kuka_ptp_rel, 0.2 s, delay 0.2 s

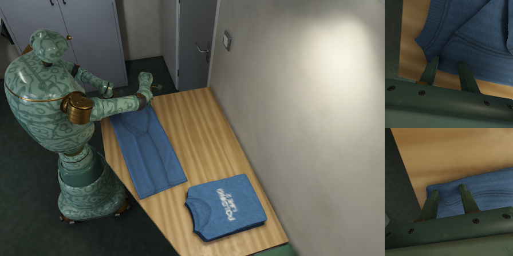R joints 71 6 -90 57 97 -89 97, 527 -41 22, 0 0 -100, -30 -95 0, 40. L joints 43 19 -77 111 86 -125 109, 302 36 21, -1 1 -100, -29 -96 -1, 40. Torso joints 380. Base. Camera -192 -1177 1381, 46 45 -77, 74 -67 5

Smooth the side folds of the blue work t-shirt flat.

R: PTP_REL {A1 -0.10, A2 -0.18, A3 0.02, A4 -0.38, A5 -0.09, A6 0.14, A7 -0.24}
L: PTP_REL {A1 -0.05, A2 0.05, A3 0.28, A4 -0.39, A5 0.24, A6 0.42, A7 -0.68}
